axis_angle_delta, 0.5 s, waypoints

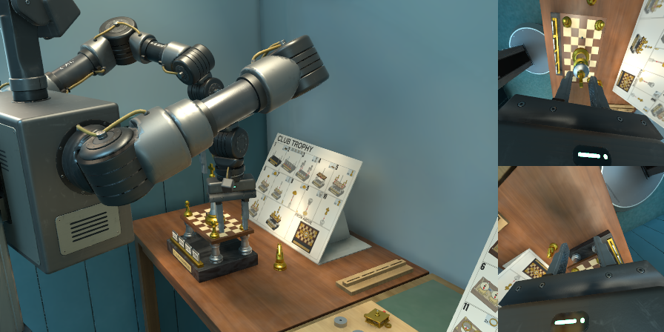R 430 -121 172, 0 0 -100, -84 54 0, 47. L 514 49 264, 1 0 -100, 92 -40 1, 31. Base. Camera -320 -974 674, 66 69 -30, 71 -70 -4

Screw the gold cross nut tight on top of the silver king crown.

right position: 0.0 0.0 0.0
left position: 0.0 0.1 0.0; rotation: 0.00 0.00 -1.00 24.1; gripper: 0.0
base: 0.0 0.0 0.0
